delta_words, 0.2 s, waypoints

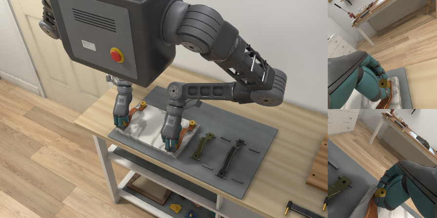R -20 1038 888, 0 100 -1, -41 -1 -91, 20, tips 15 29 124, 24 64 126, 6 64 126, -10 42 57. L -238 1038 1025, 1 100 0, 19 0 98, 19, tips 16 -29 124, 23 -63 125, 6 -64 125, -10 -42 57. Base. Camera 1094, -4 69 73, 100 6 0

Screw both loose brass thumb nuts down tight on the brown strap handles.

R right 0 cw 31 close 15t501511497i499495499m500494498r500501499 L right 1 near 1 cw 32 tipleft 1 close 15t499490498i499505499m500505499r500500500 B500500500
